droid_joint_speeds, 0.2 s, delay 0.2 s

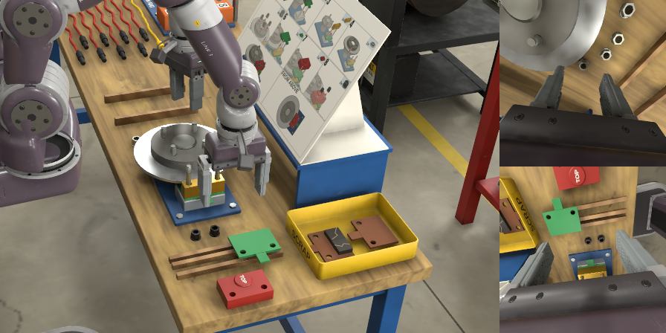R joints 15 6 44 101 3 29 -106, 374 -270 162, 1 2 -100, -100 4 -1, 94. L joints -7 32 24 100 12 24 14, 435 126 110, -1 -8 -100, -31 95 -8, 53. Torso joints 748. Base. Camera -112 -1325 1070, 35 72 -59, 91 -40 6

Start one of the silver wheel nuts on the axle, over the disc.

[0.00, 0.00, 0.00, 0.00, 0.00, 0.00, 0.00, 0.00, -0.08, 0.19, -0.03, -0.14, -0.41, 0.00, 1.50, 0.67, 0.000, 0.000, 0.000, 0.00]
